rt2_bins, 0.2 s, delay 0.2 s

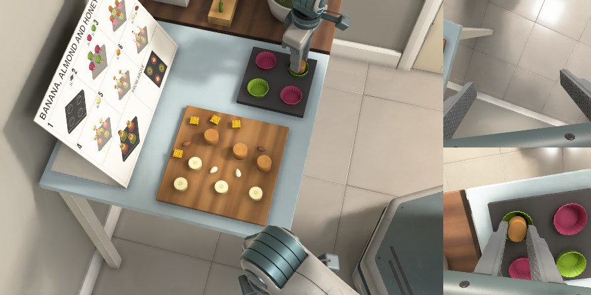R 405 -506 51, 0 0 -100, 74 67 0, 29. L 688 78 260, 0 0 -100, 0 100 0, 128. Base. Camera 802 283 1307, -10 -44 -89, -96 27 -2

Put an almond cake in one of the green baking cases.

0 128 128 127 128 128 128 199 128 128 128 128 128 128 0 128 128 128
